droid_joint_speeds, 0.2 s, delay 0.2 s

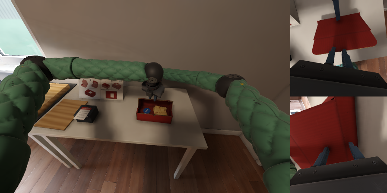R joints 85 16 -101 63 126 -107 -38, 819 -17 104, -72 4 -69, 69 -4 -72, 64. L joints 93 34 -91 126 72 -89 67, 644 7 242, 34 -2 -94, -41 -90 -13, 22. Torso joints 652. Base. Head 5 38. Camera 152 9 643, 78 7 -62, 9 -100 0

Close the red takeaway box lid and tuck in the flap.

[0.00, 0.01, 0.00, 0.02, 0.00, 0.00, 0.01, 0.42, -0.04, 0.01, -0.06, 0.13, -0.25, 0.02, 0.14, 0.80, 0.000, 0.000, 0.000, 0.00, 0.00, 0.00]
